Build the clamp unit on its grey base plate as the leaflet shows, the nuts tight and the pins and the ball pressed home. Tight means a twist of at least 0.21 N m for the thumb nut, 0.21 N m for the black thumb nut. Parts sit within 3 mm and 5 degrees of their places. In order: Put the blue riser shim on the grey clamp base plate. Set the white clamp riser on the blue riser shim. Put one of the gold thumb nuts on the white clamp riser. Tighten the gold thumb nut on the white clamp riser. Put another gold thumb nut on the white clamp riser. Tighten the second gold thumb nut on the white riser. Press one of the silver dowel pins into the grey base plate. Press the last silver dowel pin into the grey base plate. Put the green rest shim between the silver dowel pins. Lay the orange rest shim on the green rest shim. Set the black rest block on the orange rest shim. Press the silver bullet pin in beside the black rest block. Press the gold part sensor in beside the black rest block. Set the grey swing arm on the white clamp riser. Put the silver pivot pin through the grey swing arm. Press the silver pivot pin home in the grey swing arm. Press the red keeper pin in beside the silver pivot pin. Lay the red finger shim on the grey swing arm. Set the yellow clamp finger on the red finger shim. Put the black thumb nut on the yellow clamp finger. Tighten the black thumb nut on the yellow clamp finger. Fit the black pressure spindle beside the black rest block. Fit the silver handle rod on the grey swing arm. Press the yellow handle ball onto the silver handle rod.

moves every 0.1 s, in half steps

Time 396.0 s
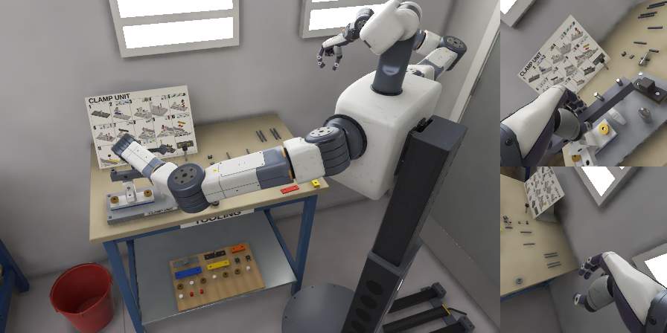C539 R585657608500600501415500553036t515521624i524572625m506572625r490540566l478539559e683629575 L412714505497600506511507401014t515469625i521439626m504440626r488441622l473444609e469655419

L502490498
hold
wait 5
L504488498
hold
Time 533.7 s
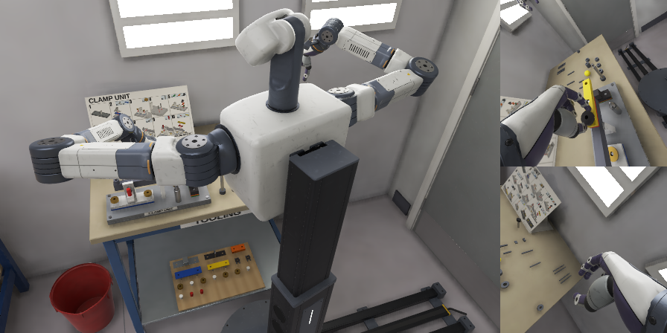C539 R552657584500600501432500573036t515521624i524572625m506572625r490540566l478539559e639630528 L425712509501600500416501446004t502465624i528437626m507456572r490459565l479460559e389637424

Lt496502500i504502500
Lt496504500i504500500
Lt499505500i501498499
Lt505508500i494494499
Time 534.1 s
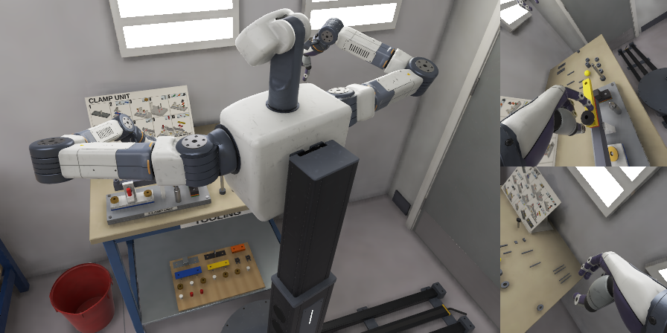C539 R552657584500600501432500573036t515521624i524572625m506572625r490540566l478539559e639630528 L425712509501600500416501446006t497468624i533438626m507456572r490459565l479460559e389637424

Lt513509500i486492500
Lt517507500i484493500
Lt513502500i489498500
Lt507495499i496506499
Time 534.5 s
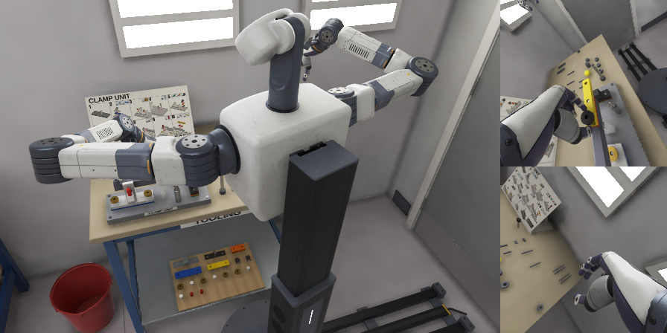C539 R552657584500600501432500573036t515521624i524572625m506572625r490540566l478539559e639630528 L425712509501600500416501446019t514476625i516429625m507456572r490459565l479460559e389637424

Lt502487498i500513498
Lt501485497i502516497
Lt498487497
Lt497487497
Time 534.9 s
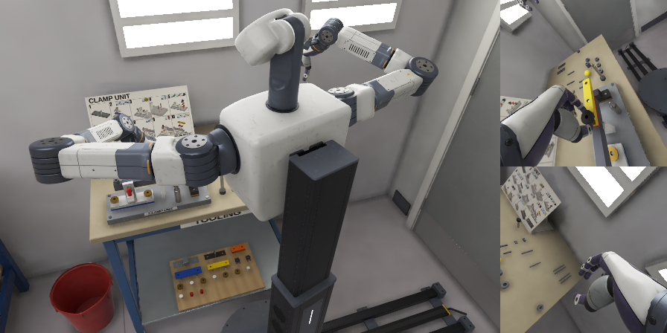C539 R552657584500600501432500573036t515521624i524572625m506572625r490540566l478539559e639630528 L425712509501600500416501446013t515473625i515434626m507456572r490459565l479460559e389637424

Lt496486497i503514496
Lt496485497i504514496
Lt497484497i505515496
Lt498484497i505516496
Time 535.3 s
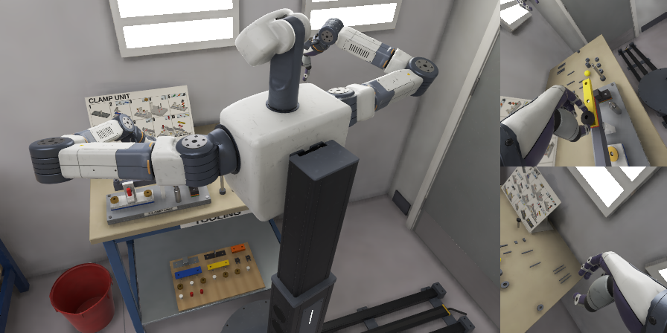C539 R552657584500600501432500573036t515521624i524572625m506572625r490540566l478539559e639630528 L425712509501600500416501446010t508470624i520434626m507456572r490459565l479460559e389637424

Lt500484498i504516496
Lt501484498i501517496
Lt503485498
Lt496501500i503502499
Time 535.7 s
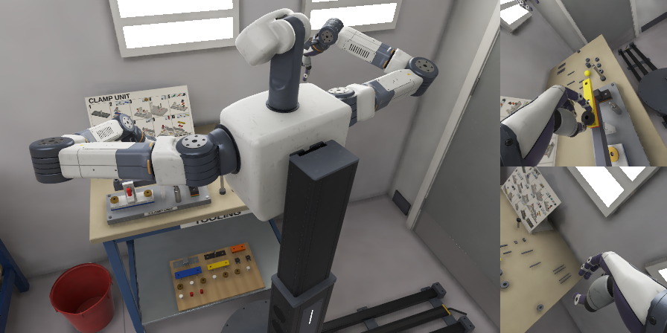C539 R552657584500600501432500573036t515521624i524572625m506572625r490540566l478539559e639630528 L425712510501600500416501446002t501464624i528439626m507456572r490459565l479460559e389637424

Lt495504500i504500499
Lt497505500i504498499
Lt503507501i498495500
Lt511509500i490492500
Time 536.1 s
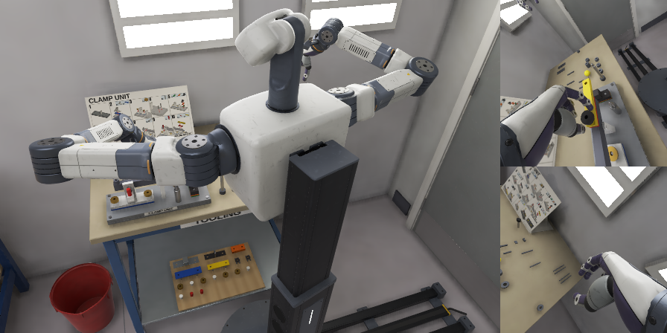C539 R552657584500600501432500573036t515521624i524572625m506572625r490540566l478539559e639630528 L425712509501600500416501446008t497469624i532436625m507456572r490459565l479460559e389637424

Lt517509500i484493500
Lt515505500i486497500
Lt509498499i493503499
Lt503490498i498511498
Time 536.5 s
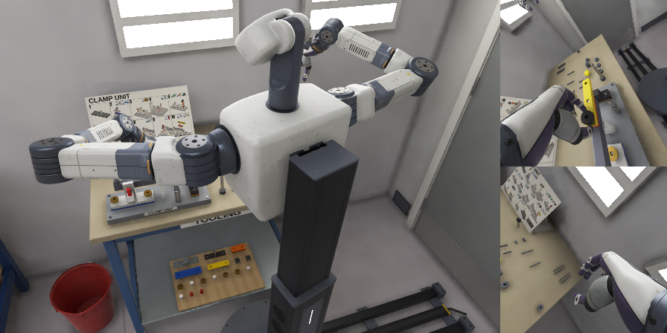C539 R552657584500600501432500573036t515521624i524572625m506572625r490540566l478539559e639630528 L425712509501600500416501446019t514477625i516430626m507456572r490459565l479460559e389637424

Lt501485497i501515497
Lt497486497i502514497
hold
Lt496486497i503514497
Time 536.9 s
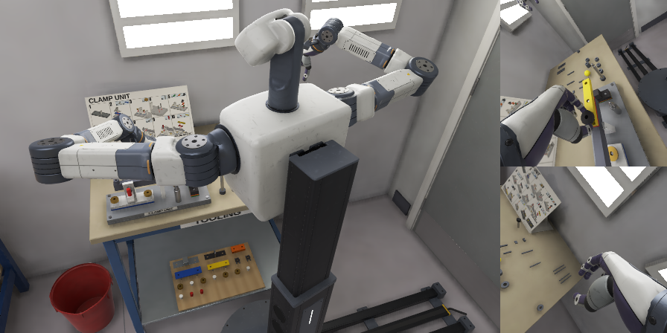C539 R552657584500600501432500573036t515521624i524572625m506572625r490540566l478539559e639630528 L425712509501600500416501446013t514473624i515434625m507456572r490459565l479460559e389637424

Li505514496
Lt496484497i505515496
Lt497483497i505515496
Lt498483498i503516496
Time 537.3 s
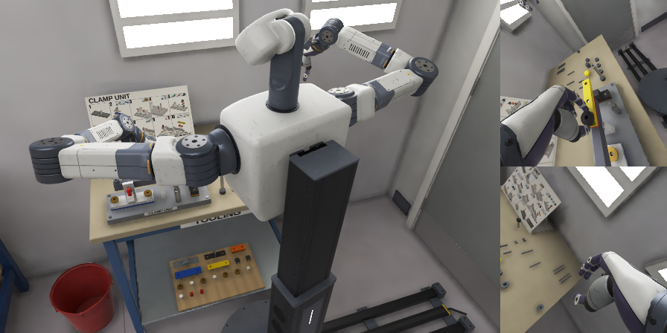C539 R552657584500600501432500573036t515521624i524572625m506572625r490540566l478539559e639630528 L425712509501600500416501446010t507470624i522436626m507456572r490459565l479460559e389637424

Lt500483498i502516496
Lt502484498i499516496
Lt496498500i503503500
Lt495502500i504500500
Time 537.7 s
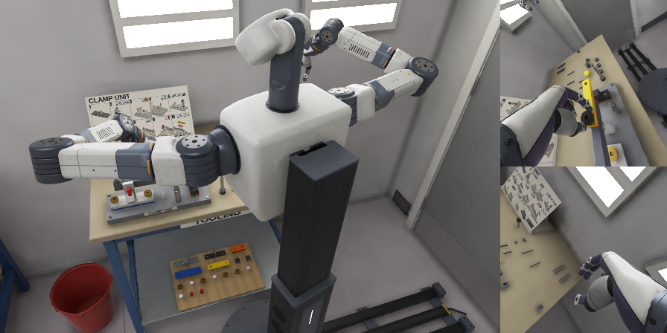C539 R552657584500600501432500573036t515521624i524572625m506572625r490540566l478539559e639630528 L425712509501600500416501446003t501465624i529440626m507456572r490459565l479460559e389637424

Lt495503500i504498500
Lt499505500i499496500
L500502500t507508500i492492500
Lt515509500i486492500
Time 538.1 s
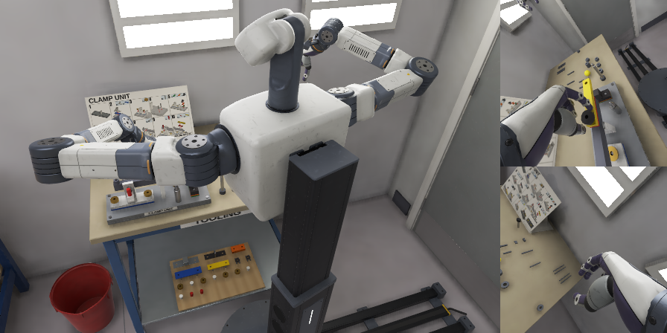C539 R552657584500600501432500573036t515521624i524572625m506572625r490540566l478539559e639630528 L425712509501600500416501446010t499470625i529435626m507456572r490459565l479460559e389637424

Lt517507500i485494500
Lt512501499i490500499
Lt505493498i496508498
Lt502486497i501514497
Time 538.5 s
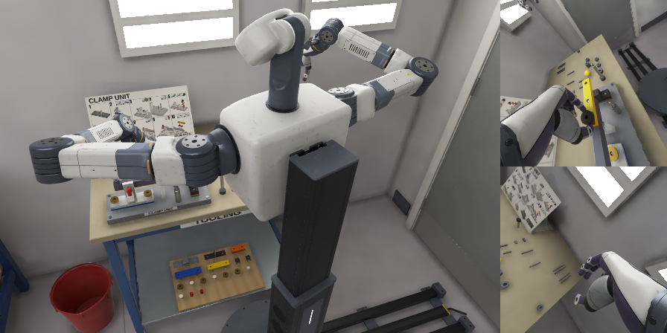C539 R552657584500600501432500573036t515521624i524572625m506572625r490540566l478539559e639630528 L425712509501600500416501446015t516474624i515432625m507456572r490459565l479460559e389637424

Lt501485497i502515497
Lt497487497
Li503513497
Lt496487497i504514496
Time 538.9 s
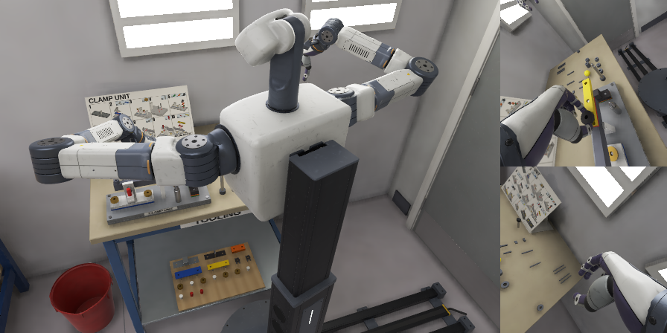C539 R552657584500600501432500573036t515521624i524572625m506572625r490540566l478539559e639630528 L425712509501600500416501446012t514472624i515434626m507456572r490459565l479460559e389637424

Lt496486497i505514496
Lt496484498i505515496
Lt497483498i504515496
Lt498483498i502516496
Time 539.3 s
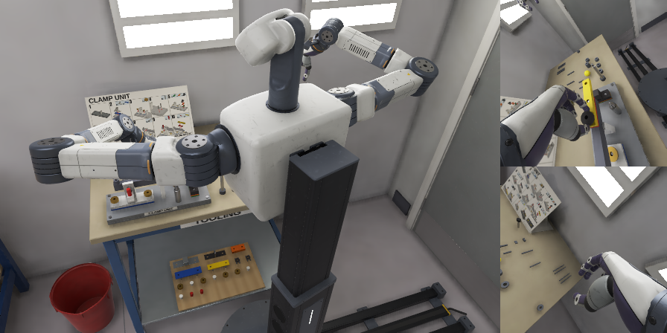C539 R552657584500600501432500573036t515521624i524572625m506572625r490540566l478539559e639630528 L425712509501600500416501446008t506469625i524436626m507456572r490459565l479460559e389637424

Lt500483498i500516496
Li498516496
Lt495500500i503502500
Lt494503499i504499499
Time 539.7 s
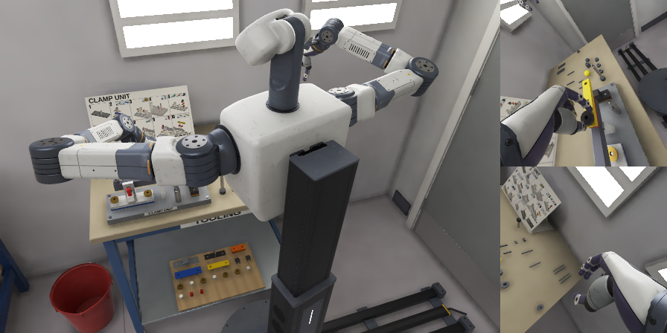C539 R552657584500600501432500573036t515521624i524572625m506572625r490540566l478539559e639630528 L425712509501600500416501446002t500465625i530439626m507456572r490459565l479460559e389637424

Lt497505500i503497499
Lt504508500i496494499
Lt512510500i488492500
Lt517508500i484493500
